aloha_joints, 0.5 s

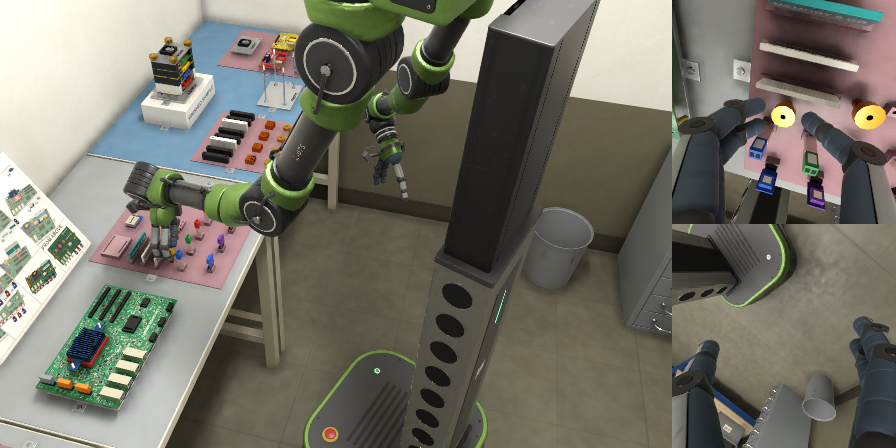R joints 35 19 32 -4 -109 -6, 293 -378 799, -26 18 -95, 83 -46 -31, 126, tips 0 -75 146, 12 74 147, -12 74 147. L joints 5 17 63 30 -71 103, 568 236 899, -8 15 -99, 44 -88 -17, 35, tips 0 26 146, 12 -26 147, -12 -26 147. Torso joints 835. Base. Camera -332 883 2000, 39 -60 -70, -83 -56 2
[0.094, 0.293, 1.104, 0.522, -1.242, 1.804, 0.28, 0.000, 0.026, 0.146, 0.012, -0.026, 0.147, -0.012, -0.026, 0.147, 0.614, 0.330, 0.561, -0.066, -1.905, -0.100, 1.00, 0.000, -0.075, 0.146, 0.012, 0.074, 0.147, -0.012, 0.074, 0.147, 0.835, 0.000, 0.000, 0.000]

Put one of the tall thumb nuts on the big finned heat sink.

[0.093, 0.301, 1.066, 0.527, -1.215, 1.789, 0.12, 0.000, 0.015, 0.146, 0.012, -0.017, 0.147, -0.012, -0.017, 0.147, 0.614, 0.330, 0.561, -0.066, -1.905, -0.100, 1.00, 0.000, -0.075, 0.146, 0.012, 0.074, 0.147, -0.012, 0.074, 0.147, 0.835, 0.000, 0.000, 0.000]
